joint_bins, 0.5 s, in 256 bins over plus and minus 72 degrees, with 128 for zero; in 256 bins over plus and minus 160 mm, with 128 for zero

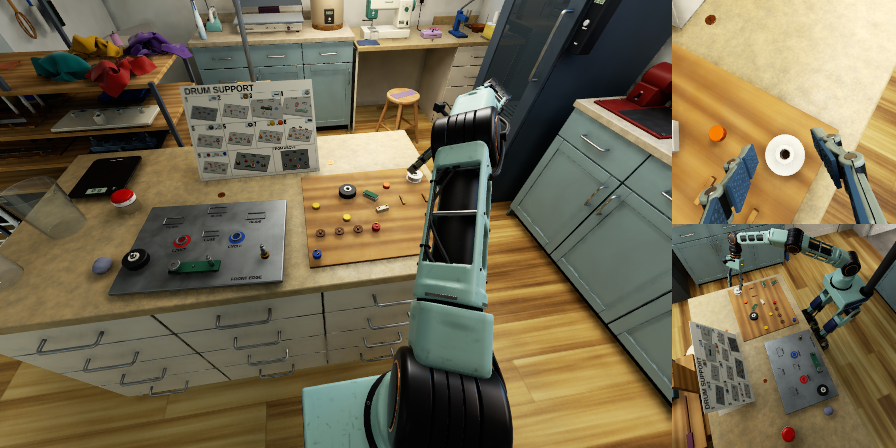R joints 21 64 -30 45 56 75 87, 702 -263 76, 33 32 -88, 70 -72 0, 67. Torso joints 337. Base. Camera -2 123 611, 66 -10 -74, -15 -99 0

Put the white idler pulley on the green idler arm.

128 129 129 131 128 125 126 124 128 128 128 128
